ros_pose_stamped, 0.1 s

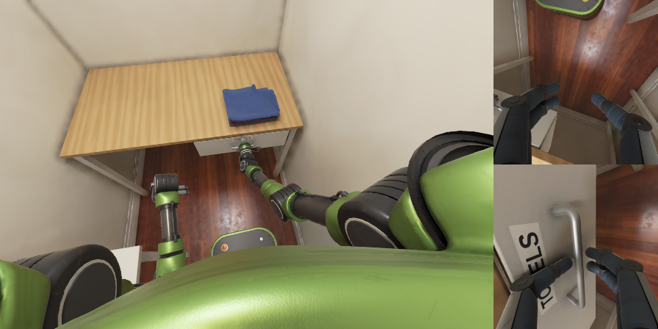R 665 -114 722, 67 -3 -74, -74 3 -67, 19, tips 0 -14 141, 12 23 147, -12 23 146. L 403 252 814, 20 -18 -96, -10 97 -20, 46, tips 0 32 145, 12 -31 147, -12 -31 146. Base. Head -12 64. Camera 90 -13 1652, 43 -9 -90, -21 -98 0
right_pose: {position: {x: 0.6649, y: -0.1137, z: 0.7216}, orientation: {x: -0.645, y: 0.676, z: -0.260, w: 0.246}}
right_gripper: {position: 0.0194}
right_thumb: {thumb_x: 0.0000, thumb_y: -0.0136, thumb_z: 0.1410}
right_index: {index_x: 0.0115, index_y: 0.0229, index_z: 0.1467}
right_middle: {middle_x: -0.0115, middle_y: 0.0231, middle_z: 0.1464}
left_pose: {position: {x: 0.4028, y: 0.2522, z: 0.8136}, orientation: {x: -0.060, y: 0.989, z: -0.097, w: 0.094}}
left_gripper: {position: 0.0463}
left_thumb: {thumb_x: 0.0000, thumb_y: 0.0322, thumb_z: 0.1453}
left_index: {index_x: 0.0115, index_y: -0.0312, index_z: 0.1468}
left_middle: {middle_x: -0.0115, middle_y: -0.0311, middle_z: 0.1465}
base: {forward: 0.0000, left: 0.0000, turn_left: 0.000}
head: {pan: -0.211, tilt: 1.116}

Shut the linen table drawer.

right_pose: {position: {x: 0.6777, y: -0.1130, z: 0.7322}, orientation: {x: -0.643, y: 0.677, z: -0.259, w: 0.247}}
right_gripper: {position: 0.0575}
right_thumb: {thumb_x: 0.0000, thumb_y: -0.0510, thumb_z: 0.1459}
right_index: {index_x: 0.0115, index_y: 0.0231, index_z: 0.1463}
right_middle: {middle_x: -0.0115, middle_y: 0.0233, middle_z: 0.1467}
left_pose: {position: {x: 0.4036, y: 0.2522, z: 0.8131}, orientation: {x: -0.061, y: 0.989, z: -0.097, w: 0.093}}
left_gripper: {position: 0.0467}
left_thumb: {thumb_x: 0.0000, thumb_y: 0.0323, thumb_z: 0.1453}
left_index: {index_x: 0.0115, index_y: -0.0316, index_z: 0.1470}
left_middle: {middle_x: -0.0115, middle_y: -0.0322, middle_z: 0.1464}
base: {forward: 0.0002, left: -0.0001, turn_left: 0.000}
